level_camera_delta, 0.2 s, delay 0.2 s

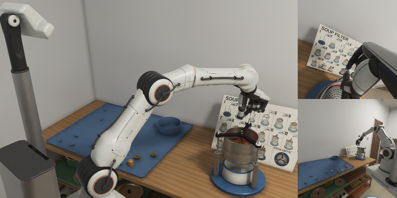R 413 748 1361, -10 99 8, 70 1 72, 5, tips 24 46 155, 26 81 157, 9 64 89, -15 61 79, -31 59 72. Base. Camera 1036, -2 42 91, 100 4 0

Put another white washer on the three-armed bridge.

R524509494500501499495t501506498i501497498m500500500r500500500l501499501 B500500500
